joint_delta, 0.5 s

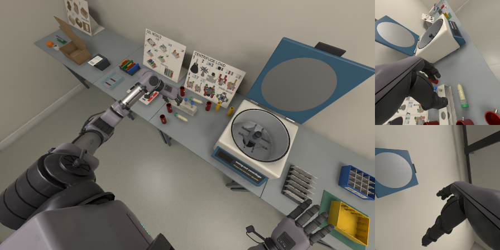R joints -34 17 140 92 20 -115, 414 -301 393, 87 -43 -24, 41 37 83, 96, tips 15 -12 123, 26 105 124, 5 106 125, -16 106 122, -40 102 103. L joints 11 44 94 73 -76 -62, 498 434 251, 15 6 -99, -47 88 -2, 53, tips 15 -13 124, 24 -80 126, 5 -81 125, -11 -40 66, -27 -38 60. Torso joints 618. Base. Camera 205 42 930, 32 29 -90, 68 -73 0

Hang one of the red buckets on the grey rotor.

R499502500500500502500i500500500r500500500 L500499500498498501501t500500500i500500500m500500500r500500500l500500500 B497486578
